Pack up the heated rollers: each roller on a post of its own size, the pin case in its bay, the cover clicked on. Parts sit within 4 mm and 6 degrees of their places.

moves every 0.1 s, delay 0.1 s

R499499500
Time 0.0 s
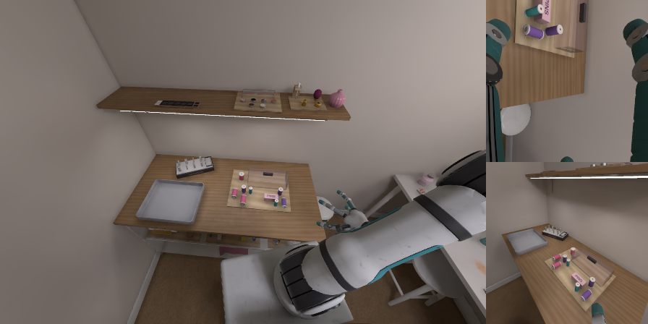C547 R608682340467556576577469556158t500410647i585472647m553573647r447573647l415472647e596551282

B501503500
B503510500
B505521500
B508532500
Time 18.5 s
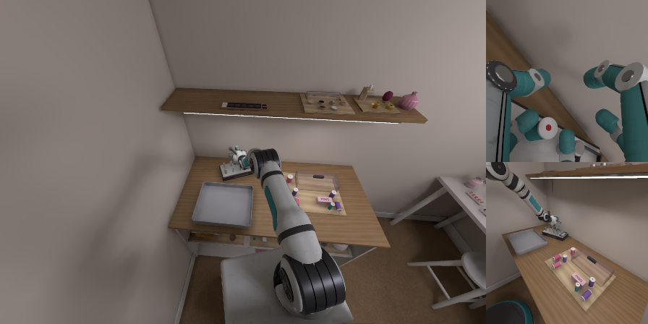C547 R493719471475550583596525514064t500460647i538488647m524533647r477532647l462488647e524614351

R516478495500501500500t500492500i508497500m505506500r495507500l492498500
R529479492500504500500t500490500i510497500m506508500r494508500l490497500
R540481488500508500500r495507500
R547485486499510500500r497504500
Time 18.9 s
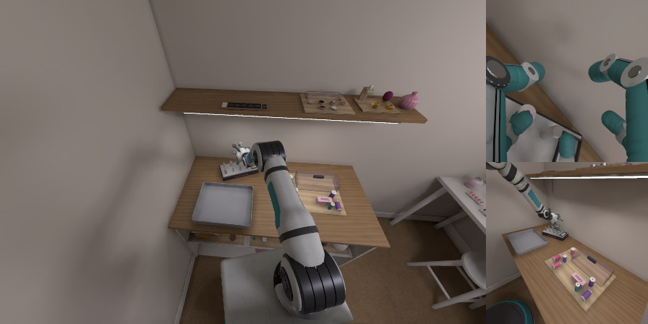C547 R500712470477550583596525511079t500452647i545485647m528538647r472538647l455486647e527604350

R549489485499510500500l498499500
R551492484499510500500
R551494484500510500500
R551496484500510500500
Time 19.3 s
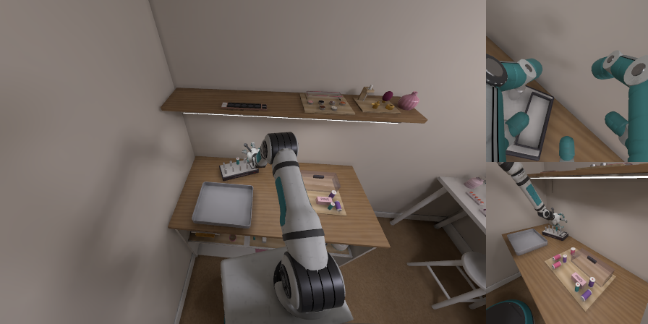C547 R523706463491551585597525495087t500449647i549484647m530541647r470542647l451484647e534593349

R551498483499510500500
R550498483499510500500
R550500482500510500500
R550501482500510500500
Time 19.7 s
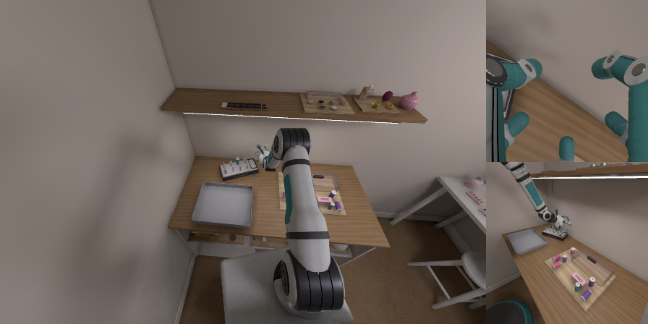C547 R543706456502552585595525482087t500449647i549484647m530541647r469542647l451484647e542587348

R550503481499510500500
R549504481500510500500
R549506481500510501500
R548509481500510501500
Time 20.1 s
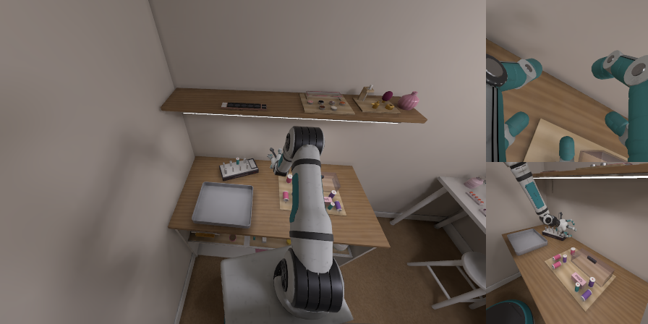C547 R567708448516552584591526467087t500449647i549484647m530541647r469542647l451484647e551585346

R546511481500510500500
R540514483499508500500
R532516486499506500500
R520516491
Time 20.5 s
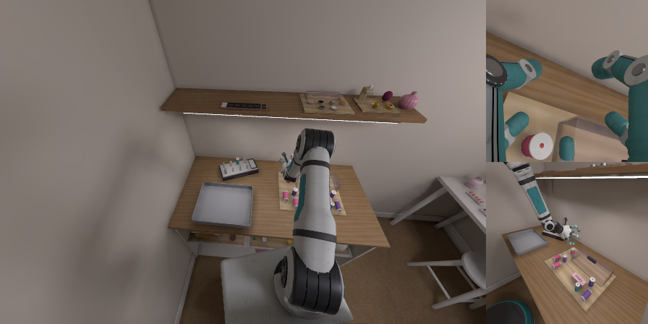C547 R586714440525553581586526456087t500449647i549484647m530541647r469542647l451484647e560588346

R509513495
R503507497
hold
R500499499
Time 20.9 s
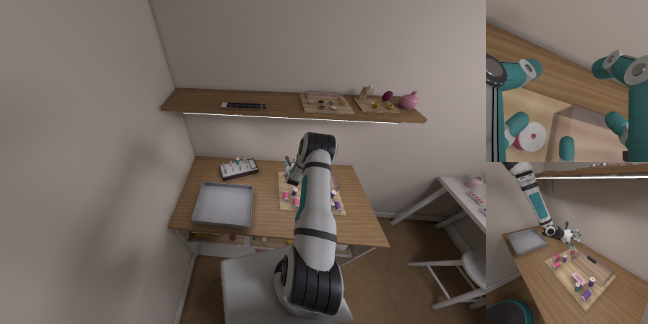C547 R590718439527553580585526454087t500449647i549484647m530541647r469542647l451484647e563592347

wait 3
R499499499
hold
R499499499
hold
